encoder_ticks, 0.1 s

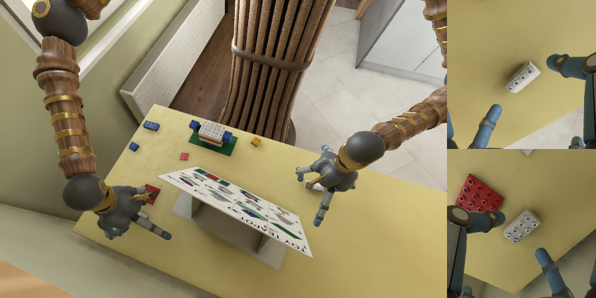R joints 36 71 -104 71 76 -72 48, 771 -240 751, 0 0 -100, 99 -14 0, 73, tips 0 -47 179, 146 0 157, 0 46 179, -146 0 158. L joints 91 54 -118 125 45 -91 137, 440 331 749, 0 0 -100, 7 -100 0, 106, tips 0 63 179, 146 0 158, 0 -63 179, -146 0 157. Torso joints 354. Base. Camera 785 94 1493, -43 -16 -89, -35 94 0
2460,2856,869,2856,2907,1234,2592,73,0,-47,179,146,0,157,0,46,179,-146,0,158,3079,2660,706,3468,2565,1008,3605,106,0,63,179,146,0,158,0,-63,179,-146,0,157,354,0,0,2048

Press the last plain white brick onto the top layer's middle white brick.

2463,2856,868,2862,2903,1236,2595,73,0,-47,179,146,0,157,0,46,179,-146,0,157,3079,2660,706,3468,2565,1008,3605,106,0,62,179,146,0,158,0,-63,179,-146,0,158,354,0,0,2048
